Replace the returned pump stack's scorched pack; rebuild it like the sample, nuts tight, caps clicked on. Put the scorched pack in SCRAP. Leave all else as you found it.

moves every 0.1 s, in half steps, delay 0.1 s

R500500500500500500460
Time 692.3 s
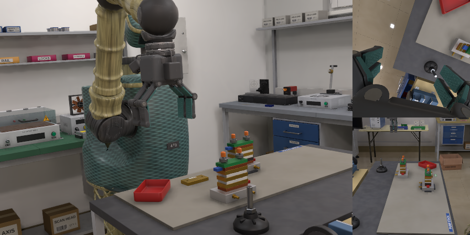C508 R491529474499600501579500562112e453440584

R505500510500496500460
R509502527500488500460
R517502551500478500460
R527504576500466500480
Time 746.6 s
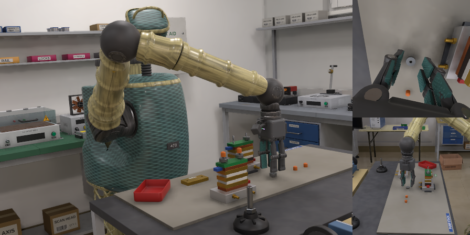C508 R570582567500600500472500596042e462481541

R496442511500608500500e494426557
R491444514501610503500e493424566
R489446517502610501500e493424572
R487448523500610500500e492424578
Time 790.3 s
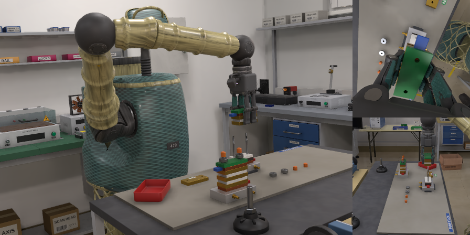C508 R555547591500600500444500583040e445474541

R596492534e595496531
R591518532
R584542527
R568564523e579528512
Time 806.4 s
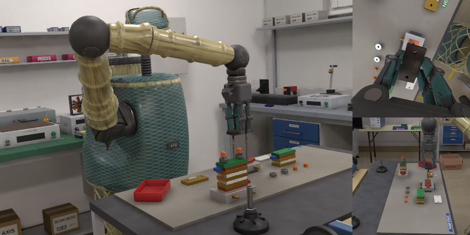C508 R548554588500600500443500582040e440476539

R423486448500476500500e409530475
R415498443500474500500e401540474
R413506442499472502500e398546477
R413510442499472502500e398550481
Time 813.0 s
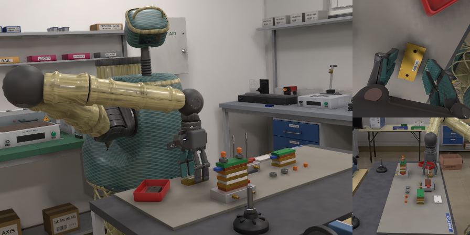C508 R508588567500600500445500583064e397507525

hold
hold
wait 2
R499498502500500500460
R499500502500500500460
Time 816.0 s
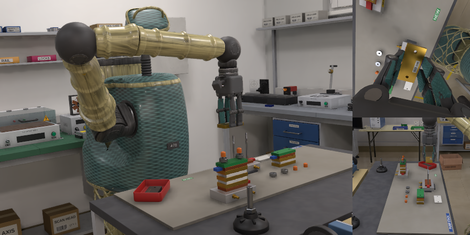C508 R543549586500600500444500583040e432480535

R528526517
R511516506
hold
hold
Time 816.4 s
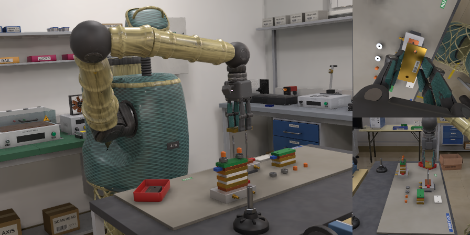C508 R549553589500600500444500583040e442480537

hold
hold
hold
R498498499
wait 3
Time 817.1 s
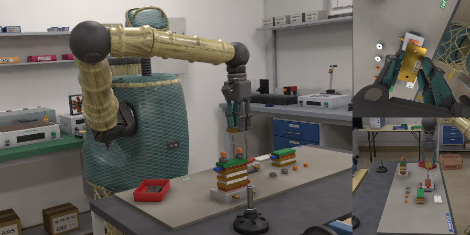C508 R549553589500600500444500583040e441480536

R502508501
R500516500
R499516502
R499512502
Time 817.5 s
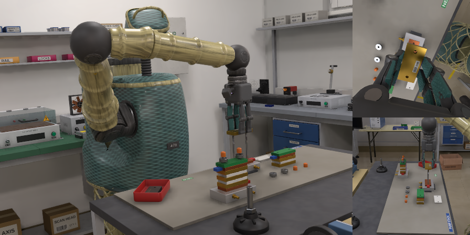C508 R549556589500600500444500583040e442481536

R499512502
R500514500e505510493
R500510500
hold
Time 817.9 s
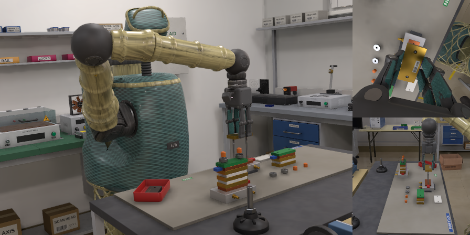C508 R549559589500600500444500583040e443482535

hold
hold
R502514501
R501534503
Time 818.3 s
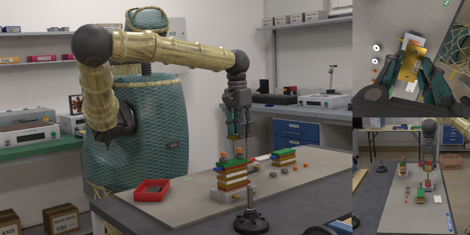C508 R549560589500600500444500583040e443482535

R499550502e512520490
R500556500e513526488
R500558500e515524488
R500556500e514520490
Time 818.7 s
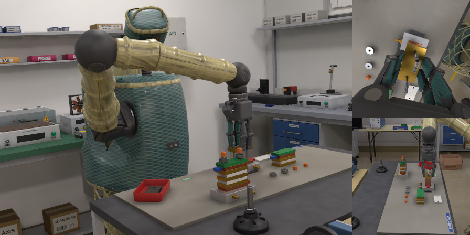C508 R549572589500600500444500583040e445486533

R500540500e511516493
R500524500
R499510502
hold
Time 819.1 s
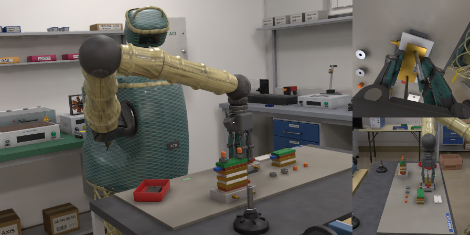C508 R549580589500600500444500583040e448490531

hold
hold
R500500500500500500524
hold
hold
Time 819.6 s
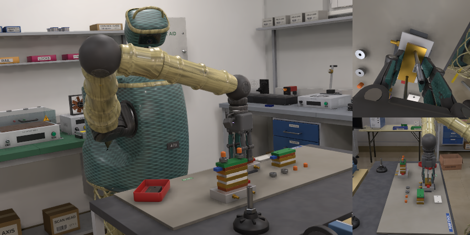C508 R549580589500600500444500583045e448490531

R500500500
hold
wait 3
R500482500
R500460500
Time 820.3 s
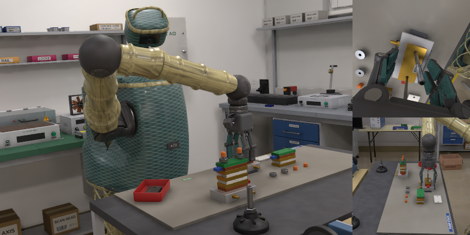C508 R549580589500600500444500583064e448490531

R500434500e483476511
R499418502e481474512
R502414501e482472515
R502420505e487472517
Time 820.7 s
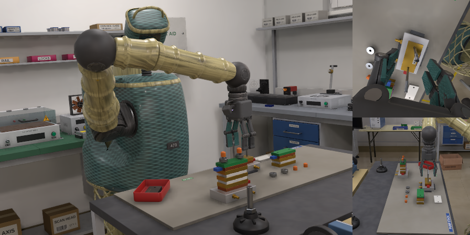C508 R549567589501600500444500583064e444485534

R515438518
R531460537
R551488559e569480528
R561510576e591486532
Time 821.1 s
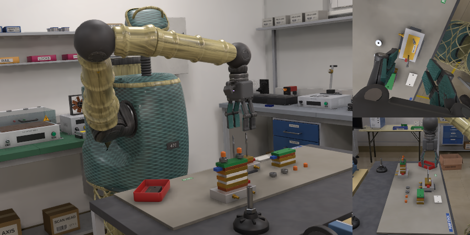C508 R552553593500600500444500583064e446479538

R564532579e598492534
R561548576e596500534
R555564570e591512530
R549576559e585520525
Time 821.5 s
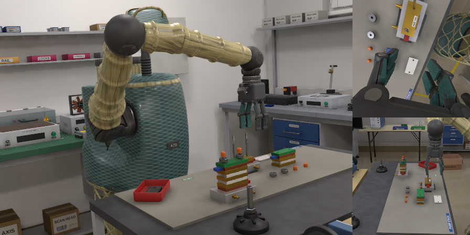C508 R565559609500600500444500583064e467477545

R536588546e573528516
R525592531e561532508
R512576515e540528502
R504552508e522520498
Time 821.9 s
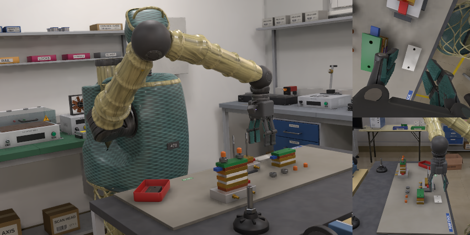C508 R574577620500600500444500583064e484482550

R499526502e508512496
Re501504498
hold
hold
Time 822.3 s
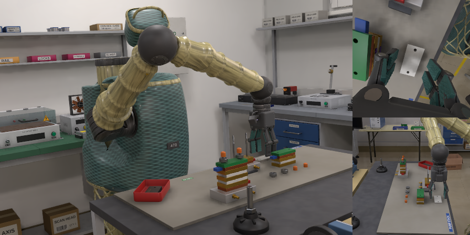C508 R574584620500600500444500583064e487485550

R500510500500498500500
R500522500
R500524500
R500518500
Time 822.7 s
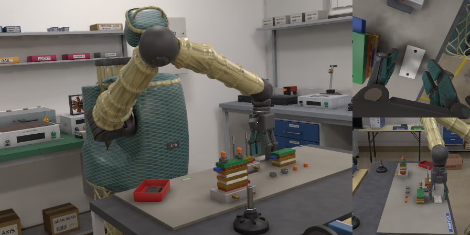C508 R574587620500600500443500582064e487485549

R500510500
hold
hold
hold
R499498502500500500460
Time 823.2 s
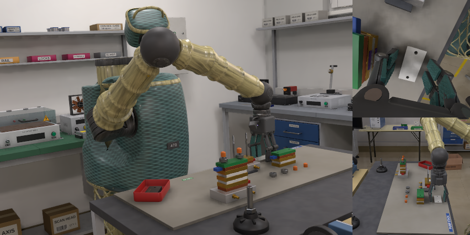C508 R574589620500600500443500582064e488486550

R499500502500500500460
R500500500500500500460
R500500500500500500460
R500500500500500500490
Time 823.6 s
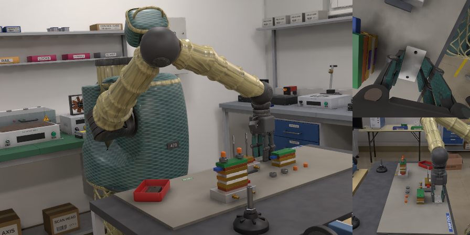C508 R574589620500600500443500582038e488486550

R500500500500500500490
R500500500500500500490
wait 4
R500484500
R500466500e487490500
R498440499e478482501
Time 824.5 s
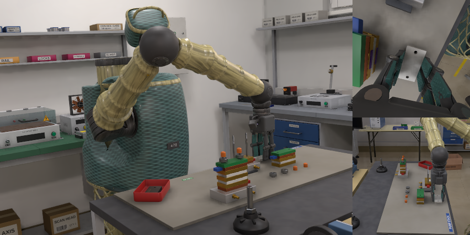C508 R574587620500600500443500582038e488486550

R496422494e470472502
R492408488e460468500
R484406481e452468497
R476410472e443472492
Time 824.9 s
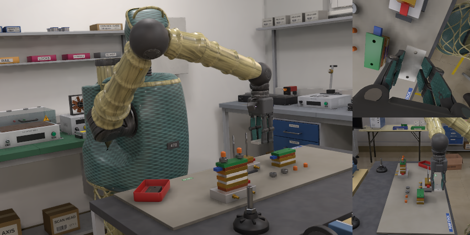C508 R573569619501600500443500582038e481480550

R470416461e435476486
R459430449e428484482
R452442440e422492475
R447462431e417502469
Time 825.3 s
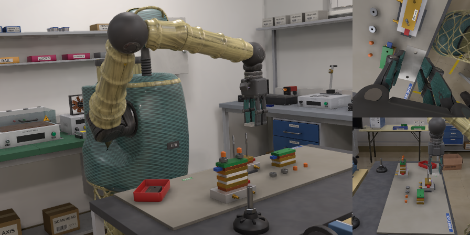C508 R565552609501600500443500582038e466475547

R442480427e416512467
R443500430499502502500e421520466
R449516436e432524471
R465528455
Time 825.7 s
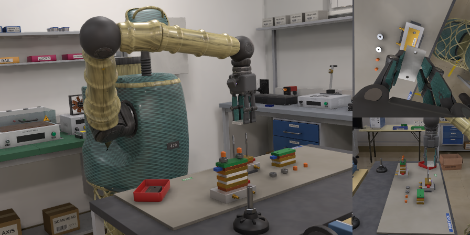C508 R553549593501600500444500583038e448477539

R481528476
R493516491
hold
hold
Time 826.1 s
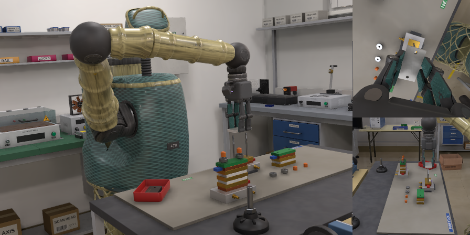C508 R549554588500600500444500583038e442481536

hold
R500508500
R498518499
R498518499
R500512500
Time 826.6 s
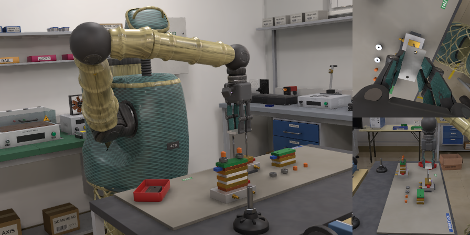C508 R548556588500600500444500583038e442481536

R501514503
R499520502
R500518500
R500504500e500508494
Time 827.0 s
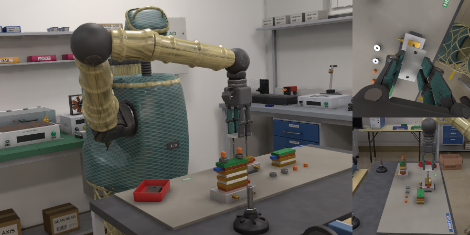C508 R548559588500600500444500583038e442482535

hold
hold
R500512500
R500528500
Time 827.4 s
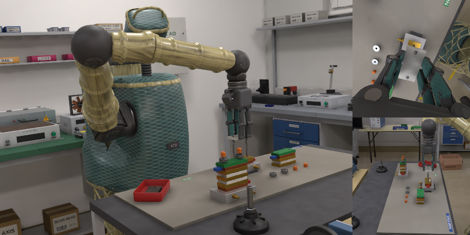C508 R548560588500600500444500583038e443483535

R500544500
R500554500e513522488
R500556500e514526486
R500550500e512520490
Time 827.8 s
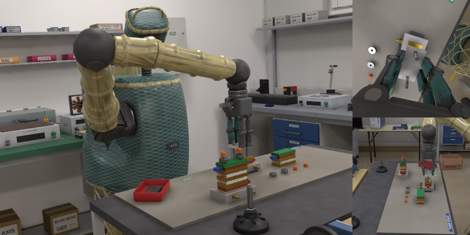C508 R548569588500600500444500583038e445486533

R497536501
R498522499
R500510500
hold
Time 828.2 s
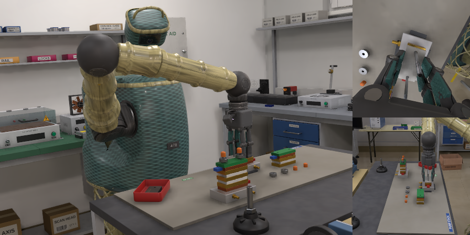C508 R548577588500600500444500583038e447489531

hold
R500500500500500500526
hold
hold
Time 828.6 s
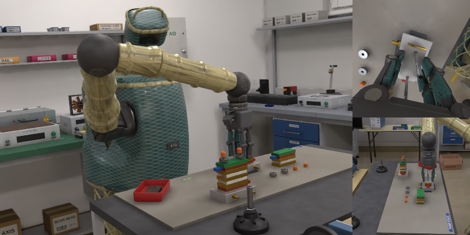C508 R548578588500600500444500583048e447489531

hold
hold
hold
R500480500
R500458500
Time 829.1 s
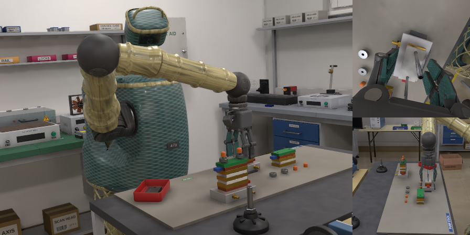C508 R548578588500600500444500583064e447489531

R500434500e482480508
R502420501e482476513
R502420501e484472515
R507428505e494474515
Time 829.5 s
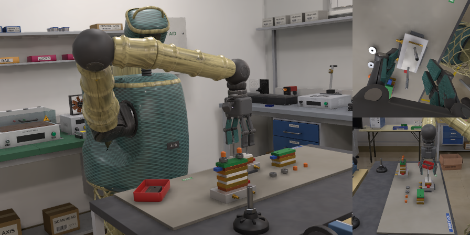C508 R548564588501600500444500583064e443485534

R536452513e530478517
R568478523e568486523
R591504532e593494526
R598520534e604502526
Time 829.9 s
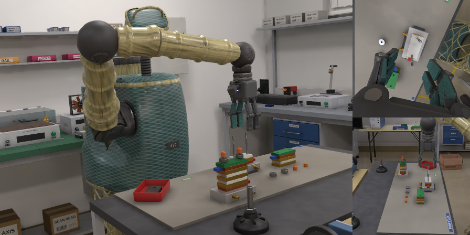C508 R556553591500600500444500583064e449480538

R599534532e605510526
R597548532e601520527
R585562529e592528523
R570568524e578532518
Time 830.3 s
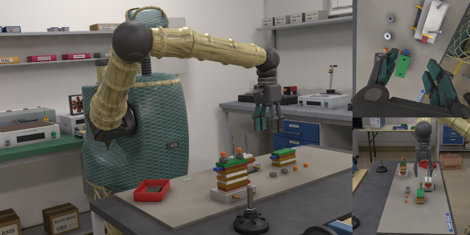C508 R577560598499600500444499583064e472482544

R545562517e554528509
R521548508e529520502
R506526502e510512497
Re501504498
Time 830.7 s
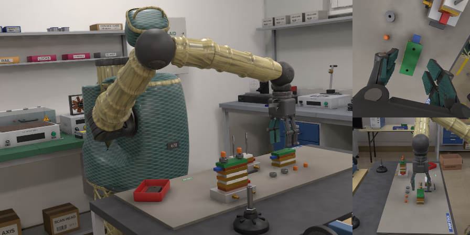C508 R588573602499600500444500583064e485488546

hold
hold
R500518500
R500536500
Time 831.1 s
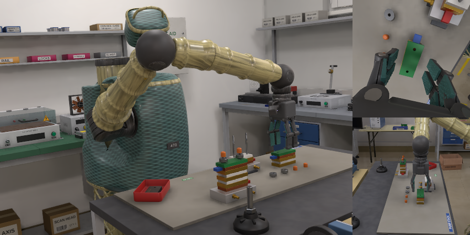C508 R588574602500600500444500583064e485488546

R500554500e514524492
R500560500e516530491
R501550498
R500532500
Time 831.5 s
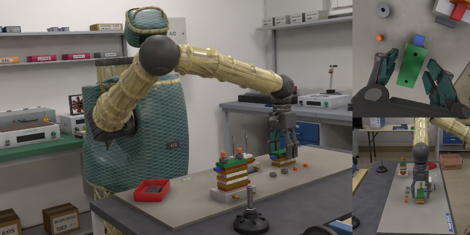C508 R588585602500600500444500583064e488493545

R499514502
hold
hold
hold
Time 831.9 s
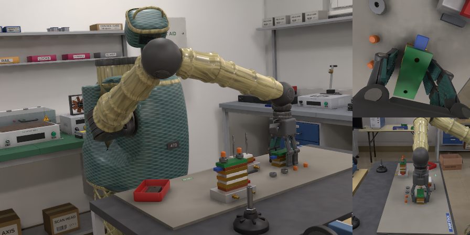C508 R588589602500600500444500583064e489494545

R500498500500500500460
R500500500500500500460
R500500500500500500460
R500500500500500500460
R500500500500500500490
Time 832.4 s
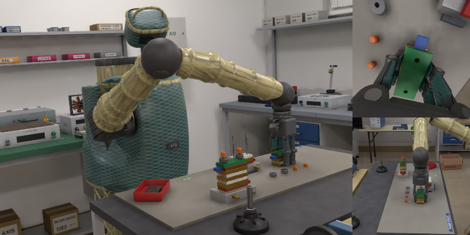C508 R588589602500600500444500583040e489494545

R500500500500500500490
R500500500500500500490
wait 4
R500486500
R500470500
R499444502e486480503
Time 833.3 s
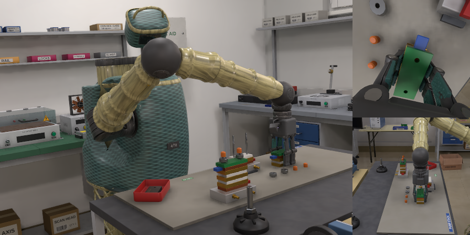C508 R588588601500600500444500583040e489494545

R497422501e482474504
R492402497e472464507
R487394495e465458508
R477394494e459458506
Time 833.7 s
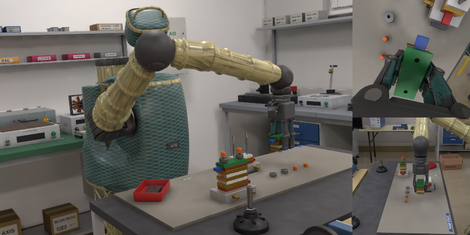C508 R587572601500600500444500583040e484488546

R467400490e452460503
R454408487e443464498
R442416483
R427434477
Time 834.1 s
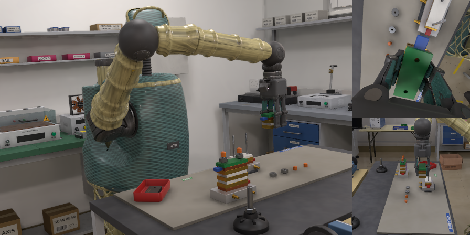C508 R579552599500600500444500583040e473480546

R416456473e415488477
R411480469
R411502469
R422518475e426516475
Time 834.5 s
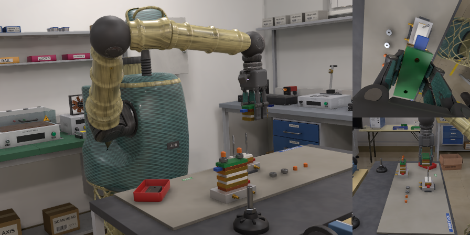C508 R560546592501600500444500583040e455477541

R439526481
R462528488
R481520495
R494508500
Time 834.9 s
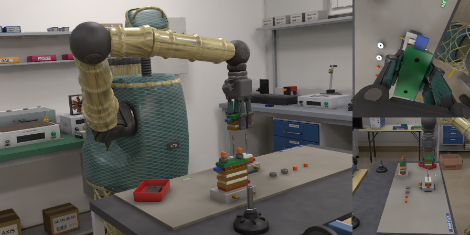C508 R549553589501600500444500583040e442481536

hold
hold
hold
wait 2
R497502501
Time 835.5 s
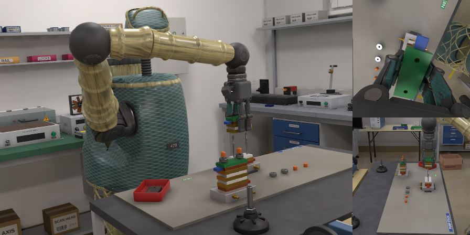C508 R548554588500600500444500583040e441481536

R497510501
R500510500
R500506500
R499508502e506508496
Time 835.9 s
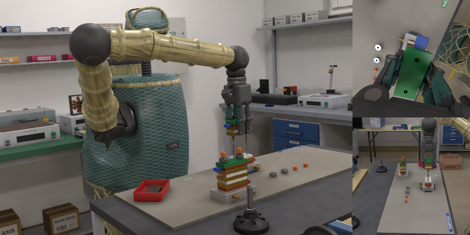C508 R548557588500600500444500583040e442482535

R499514502
R499516502
hold
hold
R499504502
